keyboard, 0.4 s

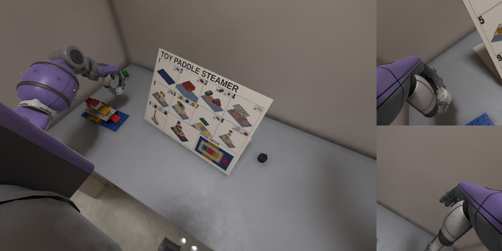R 381 15 204, 0 100 0, 50 0 87, 96, tips 15 -12 123, 21 106 124, 4 106 125, -13 107 122. L -293 503 540, 0 100 0, -48 0 -88, 23, tips 15 -27 124, 24 -65 125, 7 -66 125, -10 -42 56. Base. Head 30 55. Camera 614, 0 82 57, 100 0 0

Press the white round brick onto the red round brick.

L> a93 r15 s27 q4 x15
